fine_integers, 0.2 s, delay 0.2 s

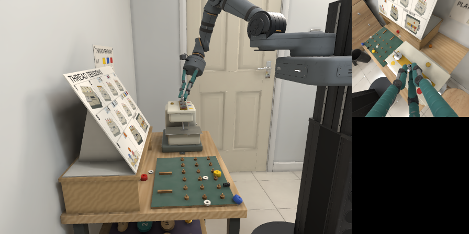R 506 -218 224, 35 50 -79, 94 -18 30, 15. Base. Camera 561 832 413, -2 -96 -26, -100 2 -2
50557,-21833,22362,-21095,-19165,-9444,1501,0,0,0

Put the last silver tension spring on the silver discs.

50480,-21859,21646,-21437,-19517,-8507,3001,2,1,0
